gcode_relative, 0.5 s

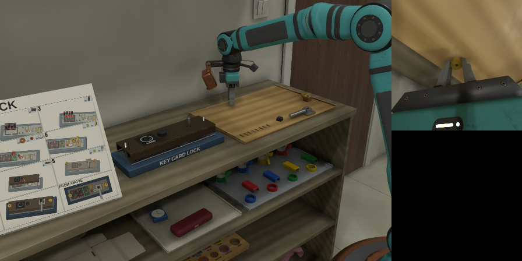R 784 -173 24, 0 0 -100, -60 80 0, 25. Base. Camera 32 1051 592, 54 -72 -43, -81 -59 -4

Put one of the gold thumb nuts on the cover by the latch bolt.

G91 G1 X-0.5 Y3.1 Z22.1 A-0.3 B-0.1 C1.5 S13.5
